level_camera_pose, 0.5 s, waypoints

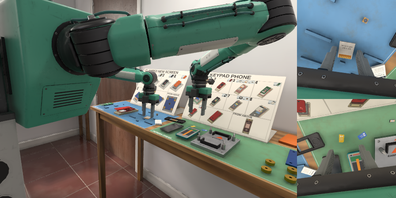R 240 221 779, 0 100 0, 70 0 -71, 54. L 4 284 910, -1 100 0, 85 1 -53, 43. Base. Camera 305, 1 21 98, 100 -3 0
R560555445500600500570500429054 L501571478499600500585501447043 B500500500

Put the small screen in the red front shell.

L501574478499600500585501447043
